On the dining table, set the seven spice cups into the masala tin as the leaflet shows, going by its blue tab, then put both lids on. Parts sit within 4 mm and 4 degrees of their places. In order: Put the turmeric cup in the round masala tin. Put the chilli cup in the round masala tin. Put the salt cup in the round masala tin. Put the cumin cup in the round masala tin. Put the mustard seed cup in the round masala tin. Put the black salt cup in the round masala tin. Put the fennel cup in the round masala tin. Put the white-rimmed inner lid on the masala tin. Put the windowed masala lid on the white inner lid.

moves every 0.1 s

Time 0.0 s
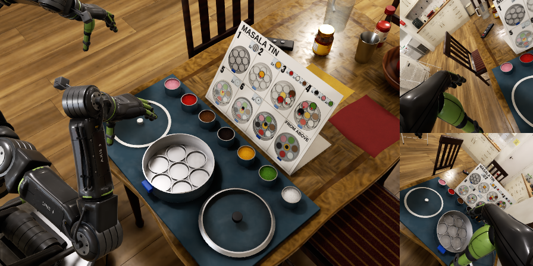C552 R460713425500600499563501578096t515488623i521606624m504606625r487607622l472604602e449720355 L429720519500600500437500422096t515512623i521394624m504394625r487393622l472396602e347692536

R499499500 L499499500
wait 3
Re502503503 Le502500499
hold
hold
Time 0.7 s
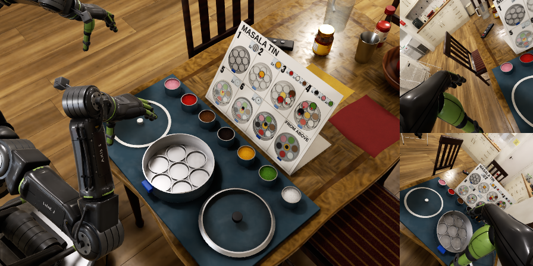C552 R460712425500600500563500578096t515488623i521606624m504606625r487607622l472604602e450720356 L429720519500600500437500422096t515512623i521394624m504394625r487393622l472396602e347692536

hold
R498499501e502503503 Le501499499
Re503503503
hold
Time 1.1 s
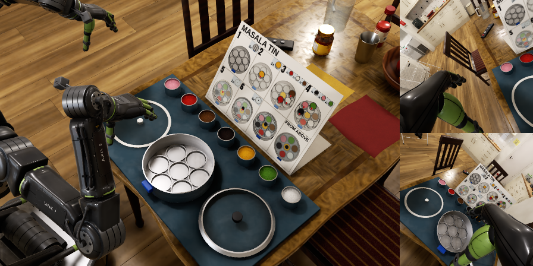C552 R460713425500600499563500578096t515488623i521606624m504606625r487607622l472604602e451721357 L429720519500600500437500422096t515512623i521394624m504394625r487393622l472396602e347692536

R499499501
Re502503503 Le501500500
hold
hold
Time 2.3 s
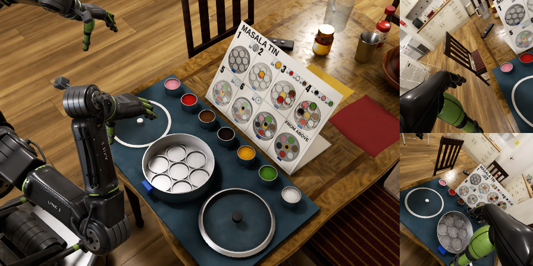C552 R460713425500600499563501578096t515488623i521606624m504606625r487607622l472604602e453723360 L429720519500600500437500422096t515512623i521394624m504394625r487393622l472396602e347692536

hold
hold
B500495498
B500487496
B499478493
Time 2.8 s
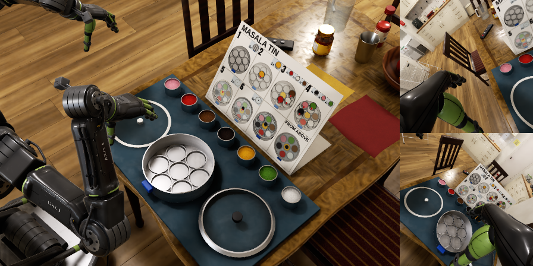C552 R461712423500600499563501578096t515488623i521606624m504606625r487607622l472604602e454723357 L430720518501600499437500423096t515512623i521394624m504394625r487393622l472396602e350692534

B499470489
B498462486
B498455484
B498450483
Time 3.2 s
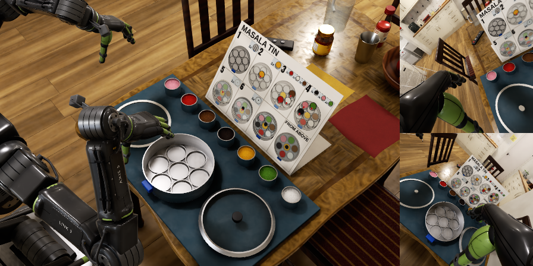C552 R473712407500600499566501575096t515488623i521606624m504606625r487607622l472604602e463723342 L446720503500600500434500425096t515512623i521394624m504394625r487393622l472396602e365692523

B498445481
B497442480
B497441479
B497441479
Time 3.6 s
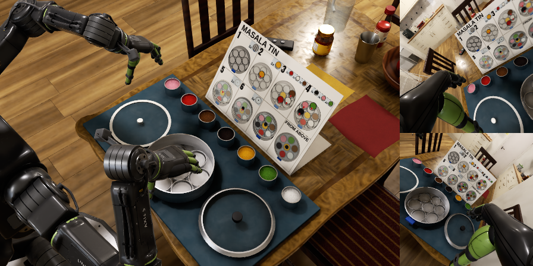C552 R488713386500600499570501572096t515488623i521606624m504606625r487607622l472604602e475723319 L465720483500600500430500429096t515512623i521394624m504394625r487393622l472396602e389692505

B497442480
B497445481
L498499501 B498449482
B498455484
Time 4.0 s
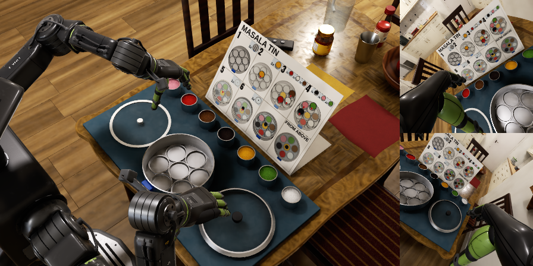C552 R503713360500600499574501567096t515488623i521606624m504606625r487607622l472604602e486722295 L486720458500600500426500433096t515512623i521394624m504394625r487393622l472396602e410692486

B498461486
B499469489
B499477492
B499486495
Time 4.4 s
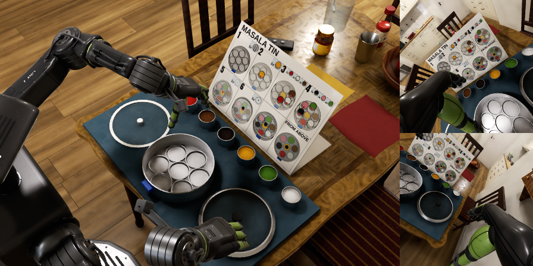C552 R512713342500600500577501564096t515488623i521606624m504606625r487607622l472604602e492722280 L499720441500600500423500436096t515512623i521394624m504394625r487393622l472396602e422692474

hold
hold
hold
hold
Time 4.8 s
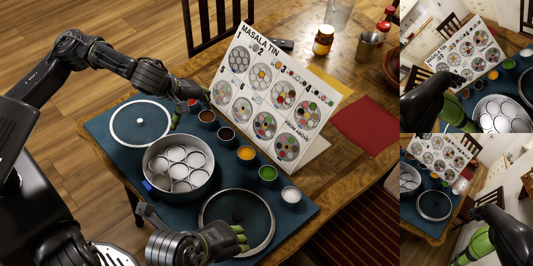C552 R512712342500600499577501564096t515488623i521606624m504606625r487607622l472604602e492722279 L500720441500600499423500436096t515512623i521394624m504394625r487393622l472396602e423692473

hold
hold
hold
hold
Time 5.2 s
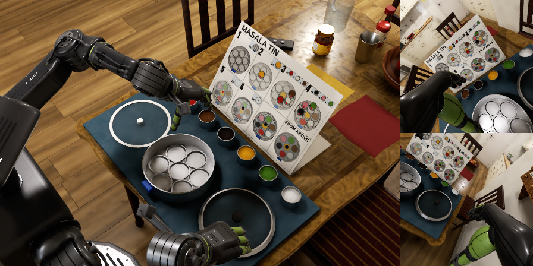C552 R512713341500600499577501564096t515488623i521606624m504606625r487607622l472604602e492723279 L500720440500600500423500436096t515512623i521394624m504394625r487393622l472396602e424692472

hold
hold
hold
Li499500500m500508500r500502501
Li497500500m500530494r500525500l501510505
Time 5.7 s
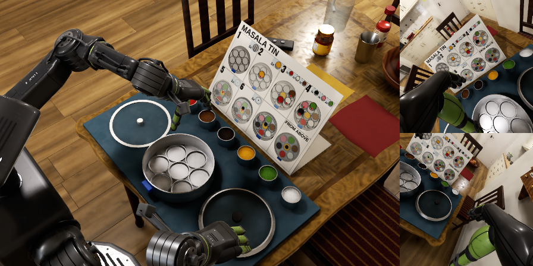C552 R512713341500600499577501564096t515488623i521606624m504606625r487607622l472604602e492723279 L500720440500600500423500436096t515512623i521394624m504399625r487395622l472396602e424692472

Li495500500m501553474r501555484l504540505
Li495500500m502551453r502560458l507562484
Lm502530457r502538446l506552457
Lr501513462l503525456
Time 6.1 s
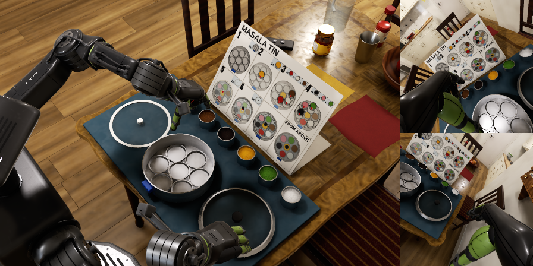C552 R512713341500600499577501564096t515488623i521606624m504606625r487607622l472604602e492723279 L500720440500600500423500436072t515512623i515395624m506455582r489459583l478458588e424692472

Lr501501484l500503473
Lr501500496l500500493
Lm500500499l501500498
Ri499500500m500493500r500499500 Lr500500499l501500498
Ri497500500m500467494r500480501l501492504
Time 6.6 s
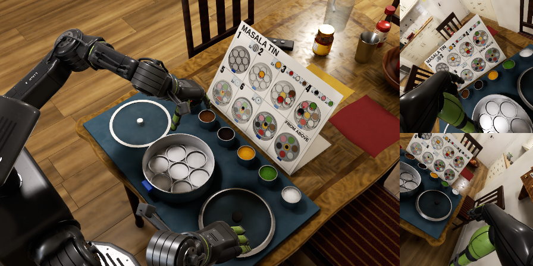C552 R512713341500600499577501564096t515488623i521606624m504606625r487607622l472604602e492723279 L500720440500600500423500436072t515512623i515395624m506456575r490460567l479462562e424692472

Ri495500500m501444473r501448487l503463506
Ri495500500m502449457r502437457l507439486 Ll500499499
Rm501472460r502458447l506446460
Rm501492478r502486460l505473456
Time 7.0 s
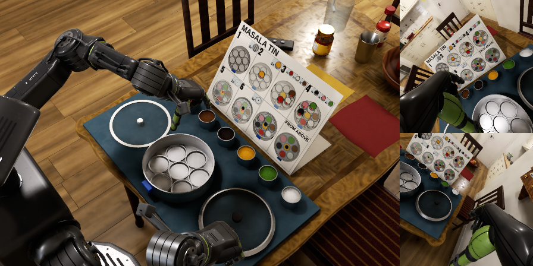C552 R512713341500600499577501564072t515488623i516605624m505545585r489541583l478543590e492723279 L500720440500600500423500436072t515512623i515395624m506456574r490460566l479461560e424692472

Rm501497492r501499487l501496474
Rm500499495r500500498l500500491
Rm500500496r500500498
Rl500500498
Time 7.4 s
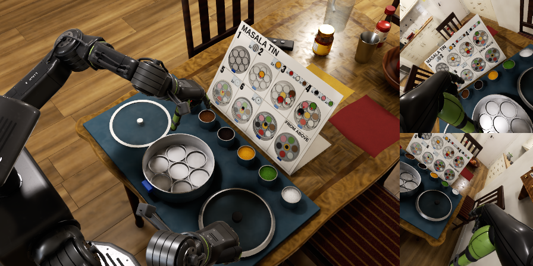C552 R512713341500600499577501564071t515488623i515605624m506543575r490540569l479538563e492723279 L500720440500600500423500436072t515512623i515395624m506456574r490460566l479461560e424692472

Rl500500498
Rr500500499
Rr500500499l500500498
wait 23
R500500501
R502501503501501501500
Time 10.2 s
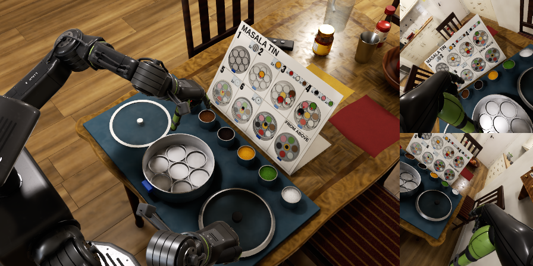C552 R513713341500600499577501564072t515488623i515605624m506543574r490540566l478538560e492723279 L500720440500600500423500436072t515512623i515395624m506456574r490460566l479461560e424692472

R505503504502501502500
R507505506502502502500
R509507508503502502500e505510505
R511509509503502503500e507514507
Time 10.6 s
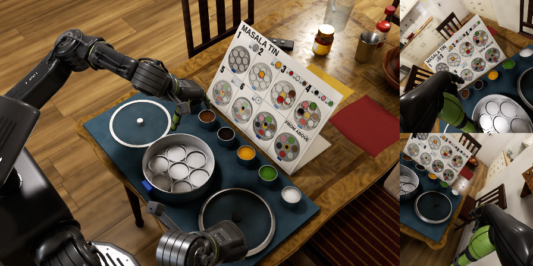C552 R516715344497600503579501562072t515488623i515605624m506543574r490540566l478538560e493725280 L500720440500600500423500436072t515512623i515395624m506456574r490460566l479461560e424692472

R512510511504502503500e506513507
R513511514504503503500e507511509
R514513517503503504500e508512509
R515514520503502504500e509512511
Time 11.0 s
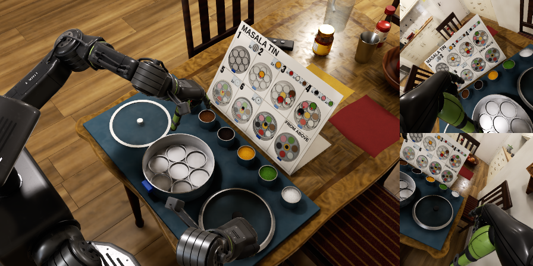C552 R522721349491599508581503559072t515488623i515605624m506543574r490540566l478538560e496729283 L500720440500600500423500436072t515512623i515395624m506456574r490460566l479461560e424692472

R515515523503501503500e510513513
R515516526503501502500e512513517
R514516529502501502500e513512518
R512516531501501502500
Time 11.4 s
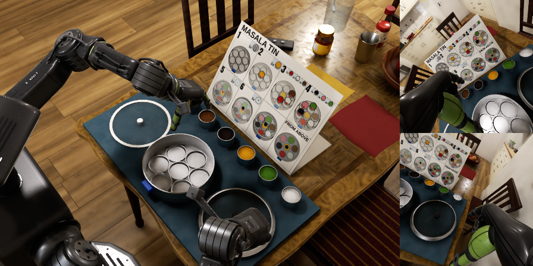C552 R528728359487598512581504558072t515488623i515605624m506543574r490540566l478538560e501734290 L500720440500600500423500436072t515512623i515395624m506456574r490460566l479461560e424692472

R510515533501500501500
R509515534500499500500e512504519
R508515535499499499500e511500518
R506514534499499498500e510498517
